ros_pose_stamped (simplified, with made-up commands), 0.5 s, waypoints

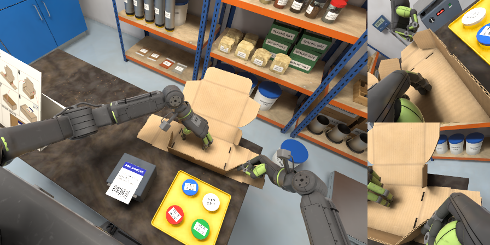R 464 -275 50, -29 69 -66, 94 6 -34, 0, tips 21 44 80, 18 47 124, 6 44 74, -10 40 66, -22 39 60. L 505 -82 17, 1 -1 -100, -7 100 -1, 72, tips 15 -3 125, 24 -91 125, 6 -91 125, -10 -40 66, -21 -39 60. Base. Camera 100 -181 702, 55 21 -81, 45 -89 7
right_pose: {position: {x: 0.4643, y: -0.2751, z: 0.0496}, orientation: {x: -0.669, y: -0.618, z: -0.141, w: 0.387}}
right_gripper: {position: 0.0000}
right_thumb: {thumb_x: 0.0207, thumb_y: 0.0439, thumb_z: 0.0804}
right_index: {index_x: 0.0177, index_y: 0.0469, index_z: 0.1242}
right_middle: {middle_x: 0.0058, middle_y: 0.0435, middle_z: 0.0745}
right_ring: {ring_x: -0.0099, ring_y: 0.0405, ring_z: 0.0659}
right_little: {little_x: -0.0224, little_y: 0.0387, little_z: 0.0601}
left_pose: {position: {x: 0.5054, y: -0.0824, z: 0.0171}, orientation: {x: -0.035, y: 0.999, z: -0.003, w: 0.005}}
left_gripper: {position: 0.0722}
left_thumb: {thumb_x: 0.0150, thumb_y: -0.0034, thumb_z: 0.1246}
left_index: {index_x: 0.0239, index_y: -0.0906, index_z: 0.1249}
left_middle: {middle_x: 0.0064, middle_y: -0.0907, middle_z: 0.1252}
left_ring: {ring_x: -0.0098, ring_y: -0.0402, ring_z: 0.0659}
left_little: {little_x: -0.0209, little_y: -0.0393, little_z: 0.0597}
base: {forward: 0.0000, left: 0.0000, turn_left: 0.000}

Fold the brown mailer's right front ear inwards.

right_pose: {position: {x: 0.4625, y: -0.2177, z: 0.0552}, orientation: {x: -0.669, y: -0.618, z: -0.142, w: 0.386}}
right_thumb: {thumb_x: 0.0211, thumb_y: 0.0437, thumb_z: 0.0808}
right_index: {index_x: 0.0175, index_y: 0.0491, index_z: 0.1249}
right_middle: {middle_x: 0.0058, middle_y: 0.0435, middle_z: 0.0744}
right_ring: {ring_x: -0.0101, ring_y: 0.0403, ring_z: 0.0663}
right_little: {little_x: -0.0224, little_y: 0.0391, little_z: 0.0607}
left_pose: {position: {x: 0.5041, y: -0.0810, z: 0.0086}, orientation: {x: -0.035, y: 0.999, z: 0.002, w: 0.001}}
left_gripper: {position: 0.0726}
left_thumb: {thumb_x: 0.0150, thumb_y: -0.0054, thumb_z: 0.1246}
left_index: {index_x: 0.0239, index_y: -0.0905, index_z: 0.1249}
left_middle: {middle_x: 0.0059, middle_y: -0.0958, middle_z: 0.1263}
left_ring: {ring_x: -0.0097, ring_y: -0.0394, ring_z: 0.0652}
left_little: {little_x: -0.0214, little_y: -0.0396, little_z: 0.0589}
base: {forward: 0.0001, left: 0.0000, turn_left: 0.000}
